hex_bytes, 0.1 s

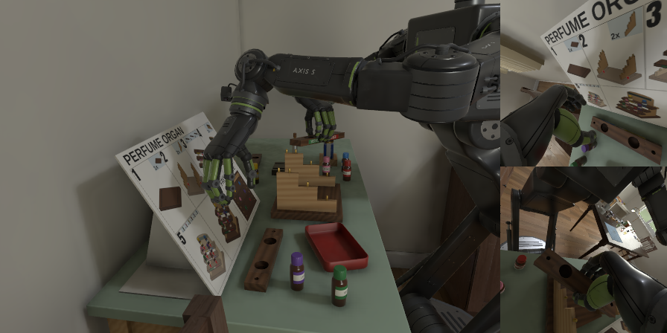R 190 232 954, -2 100 -7, 71 -3 -70, 35, tips 16 21 125, 21 72 125, 4 71 125, -12 70 122, -28 69 109. L -38 238 585, 22 97 -4, 81 -16 57, 56, tips 15 -12 125, 21 -82 125, 4 -83 125, -12 -83 122, -27 -81 111. Base. Camera 1185, -1 31 95, 100 4 0

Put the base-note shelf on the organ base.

79E87B817838803712C818008008008008008008008008008008008008008008008008008008008008006B1800800800800800800800800800800800800800800800800800800
